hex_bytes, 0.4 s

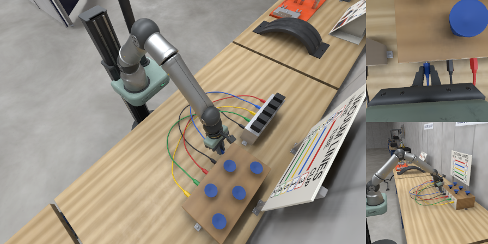R 128 759 293, 28 93 -24, -66 0 -75, 16. Base. Camera 822, -5 86 51, 100 6 0

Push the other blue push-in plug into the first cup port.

804801807800800800FFF800800800
